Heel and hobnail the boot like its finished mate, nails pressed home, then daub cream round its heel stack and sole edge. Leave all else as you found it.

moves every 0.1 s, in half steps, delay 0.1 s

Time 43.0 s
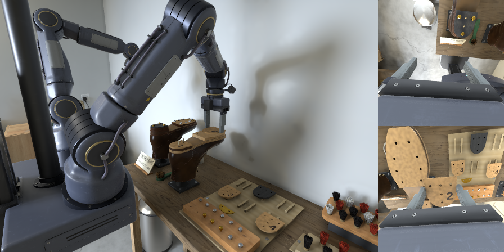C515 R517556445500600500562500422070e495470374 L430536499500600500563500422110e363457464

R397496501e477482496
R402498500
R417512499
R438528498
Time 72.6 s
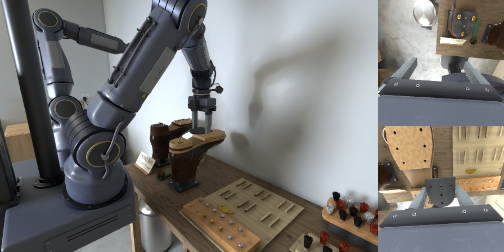C515 R506555442500600500562500422064e491467371 L430536499500600500563500422110e363457464

R424516515
R450542510e509510524
R476548504
R494534499
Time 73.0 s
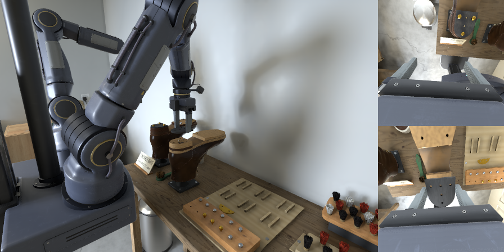C515 R489558446500600500562500422064e489466375 L430536500500600500563500422110e363457464

R499516497
hold
hold
hold
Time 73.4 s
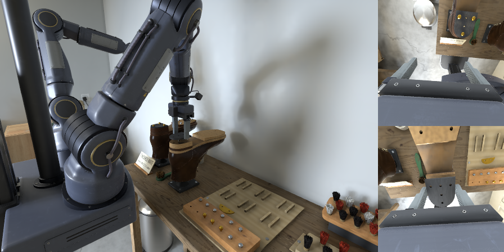C515 R489563446500600500562500422064e490468377 L430536499500600500563500422110e363457464

hold
hold
R499500497
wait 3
R499506497
R499512497
R498512499
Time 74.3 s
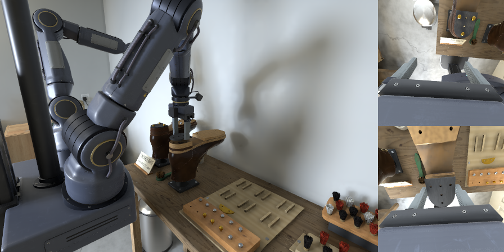C515 R489565446500600500562500422064e491468377 L430536499500600500563500422110e363457464

R498510499
R499510497
R499510497
hold
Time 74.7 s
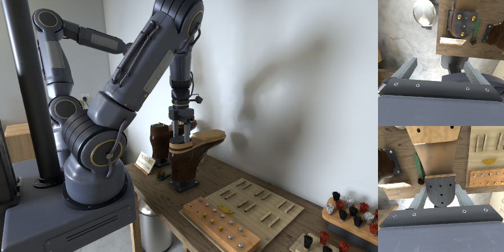C515 R489567446500600500562500422064e491469378 L430536499500600500563500422110e363457464

hold
hold
R499500497500500500511
hold
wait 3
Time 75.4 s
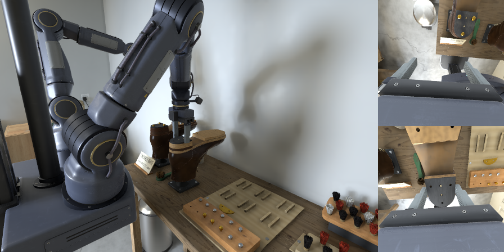C515 R489567446500600500562500422069e491469378 L430536500500600500563500422110e363457464

hold
R498490499
R498478499
R500458496
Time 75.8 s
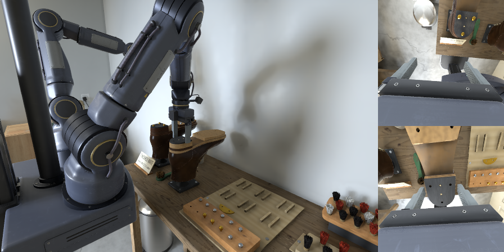C515 R489566446500600500562500422075e491469378 L430536500500600500563500422110e363457464

R503438488
R509440466500498500460
R520464435500500500460
R528494414500500500460
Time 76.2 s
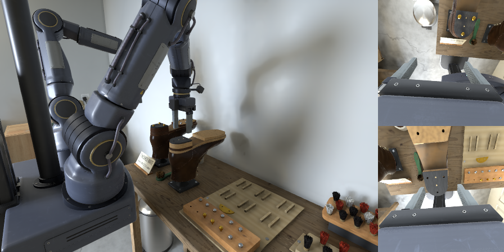C515 R491555441500600500563500422075e487465371 L430536500500600500563500422110e363457464

R529522408500500500460
R530540411500500500466
R530546411
R528546410
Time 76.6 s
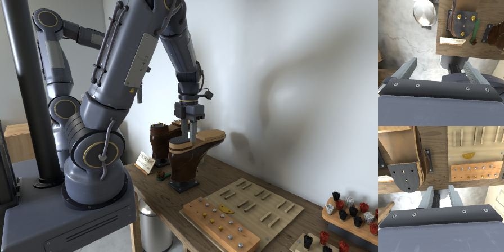C515 R498561421500600501563501422035e482462357 L430536499500600500563500422110e363457464

R528544410
R529550413
R528558419
R523568427
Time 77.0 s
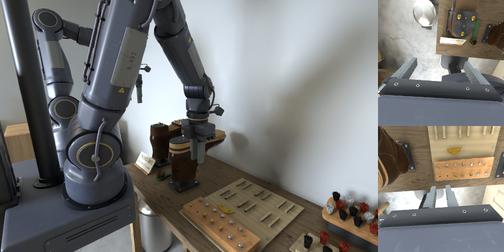C515 R505573400500600501563501422021e479461348 L430536499500600500563500422110e363457464

R518580439
R513590454e563532512
R510596468e576544525
R504594481e575548538
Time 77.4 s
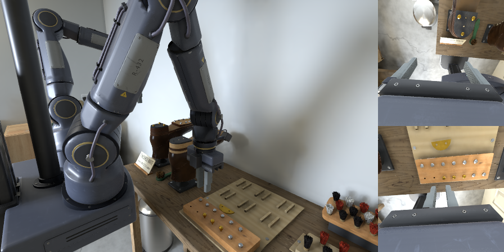C515 R509594389499600500563501422021e492468351 L430535499500600500563500422110e363457464

R501582494e564546548
R498564499e548540545
R498546499
R498526499
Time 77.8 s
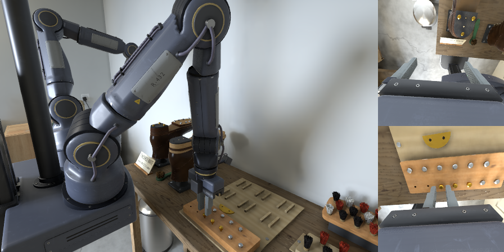C515 R509609388500600500563501422021e503477360 L430536499500600500563500422110e363457464

hold
R500500500
hold
hold
R498498499
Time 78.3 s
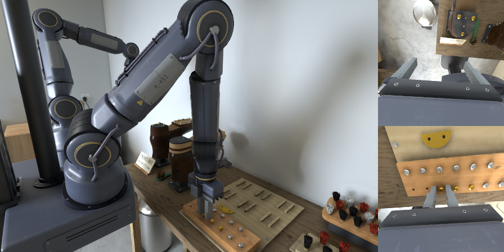C515 R509610388500600500563500422021e504478361 L430536499500600500563500422110e363457464

R498498499500500500479
hold
hold
hold
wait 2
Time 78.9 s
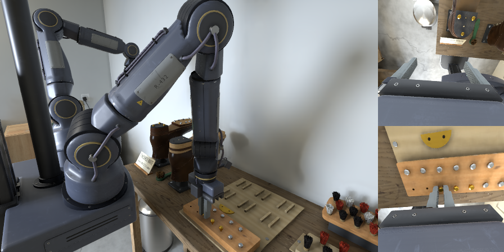C515 R509610388500600500563500422011e504478361 L430536499500600500563500422110e363457464

R498496499
R498486499
R498472499
R498452499
